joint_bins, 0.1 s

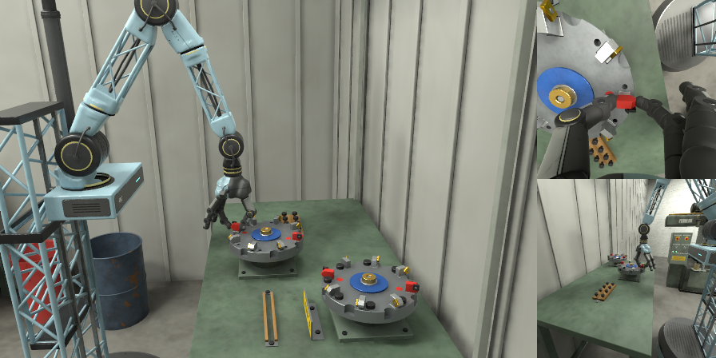R joints -5 28 -1 133 1 19 -156, 521 34 986, 0 0 -100, -94 35 0, 26, tips 0 -26 175, 30 95 176, 0 24 177, -30 97 176. Torso joints 624. Base. Camera 631 -1371 1595, 0 95 -31, 100 -1 -3

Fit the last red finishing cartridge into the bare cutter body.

129 129 129 128 127 127 129 19 128 128 128 128 128 128 128 128 128 128 128 128 128 128 128 128
